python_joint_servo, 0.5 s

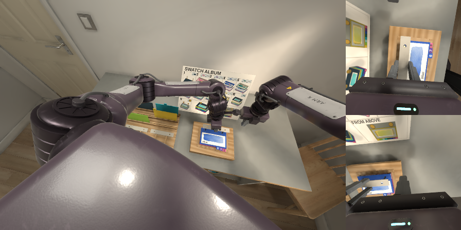R joints 92 1 -126 54 -61 21 121, 595 -58 153, 1 0 -100, 45 -89 0, 0. L joints 53 27 -69 82 -71 -27 67, 507 49 111, 11 -23 -97, -89 -45 0, 26. Torso joints 857. Base. Head 39 58. Camera 111 44 753, 41 33 -85, 62 -78 0
right.servo_j([1.602, 0.023, -2.196, 0.934, -1.057, 0.371, 2.109])
right.gripper.move(0.000)
left.servo_j([0.932, 0.468, -1.208, 1.430, -1.234, -0.476, 1.166])
left.gripper.move(0.026)
torso.move(0.857)
base.move(0.000, 0.000, 0.000)
head.move(0.674, 1.014)

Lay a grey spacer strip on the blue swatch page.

right.servo_j([1.602, 0.022, -2.197, 0.931, -1.057, 0.373, 2.108])
left.servo_j([0.924, 0.464, -1.215, 1.407, -1.211, -0.474, 1.142])
left.gripper.move(0.000)
